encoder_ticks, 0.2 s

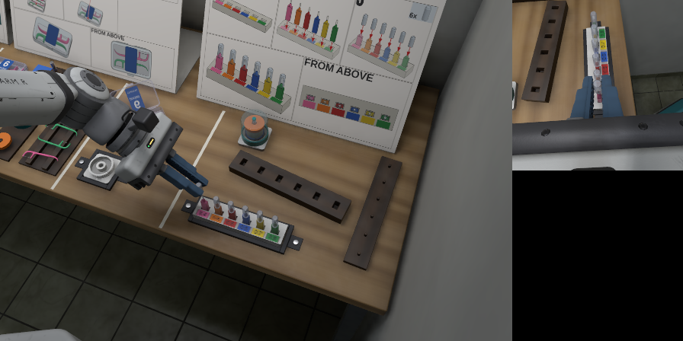R joints 30 11 125 -60 59 -53, 331 -346 97, -33 -66 -68, -89 45 -1, 9. Torso joints 384. Base. Camera -64 -426 741, 54 -2 -84, -10 -99 -3
2390,2174,3473,1370,2714,1440,9,384,0,0,2048

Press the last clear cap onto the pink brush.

2391,2175,3471,1372,2714,1438,0,384,0,0,2048
